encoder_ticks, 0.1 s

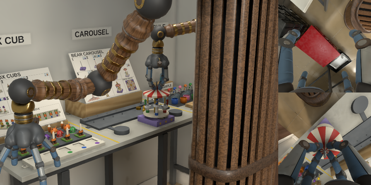R joints 57 79 -108 119 71 -80 58, 562 -235 999, 1 0 -100, 99 14 1, 23, tips 0 -21 178, 21 0 178, 0 21 178, -21 0 178. L joints -3 42 101 117 -42 -102 -23, 249 653 901, 0 0 -100, 0 -100 0, 195, tips 0 110 179, 110 0 179, 0 -110 179, -110 0 179. Torso joints 485. Base. Camera -886 1140 1487, 73 -63 -25, -65 -76 0
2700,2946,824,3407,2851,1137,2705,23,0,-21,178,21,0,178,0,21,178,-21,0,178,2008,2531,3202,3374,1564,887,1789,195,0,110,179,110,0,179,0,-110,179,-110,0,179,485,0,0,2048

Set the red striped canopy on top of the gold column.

2700,2945,824,3406,2850,1137,2704,26,0,-24,178,24,0,178,0,24,178,-24,0,178,2008,2531,3202,3374,1564,887,1790,195,0,110,179,110,0,179,0,-110,179,-110,0,179,485,0,0,2048
